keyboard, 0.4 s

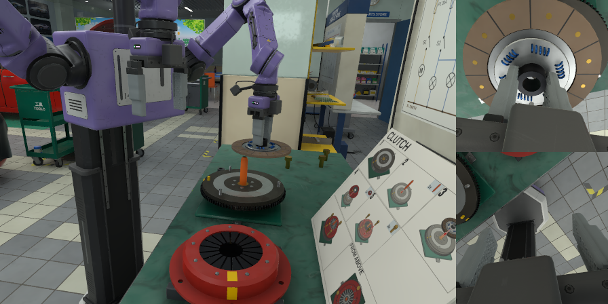R -129 92 569, 0 100 0, -58 0 -81, 94. L 104 212 794, 0 100 0, -59 0 -81, 33. Base. Camera 401, 1 30 95, 100 -4 0

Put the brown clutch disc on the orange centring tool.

L> a26 f7 s11 x33
